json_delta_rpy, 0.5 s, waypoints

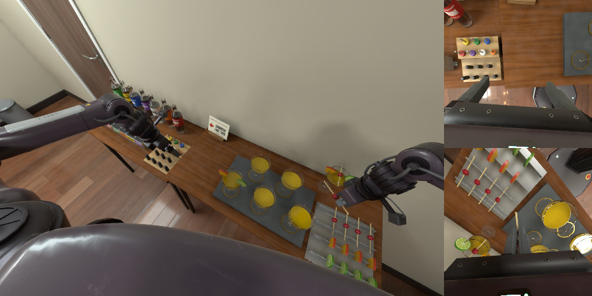R 395 -355 239, 1 0 -100, -52 86 0, 3. L 473 342 243, 27 -13 -96, -43 -90 0, 110. Base. Camera 126 17 818, 56 14 -81, 23 -97 0

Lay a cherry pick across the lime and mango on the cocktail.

{"right": {"position": {"x": 16.1, "y": 99.9, "z": 48.0}, "rotation": {"roll": 0.0, "pitch": 0.5, "yaw": 35.0}, "grip": 0.04}, "left": {"position": {"x": 0.3, "y": 0.4, "z": -0.2}, "rotation": {"roll": -0.1, "pitch": 0.0, "yaw": 0.0}}, "base": {"forward": 0.1, "left": 0.2, "turn_left": 0.0}}
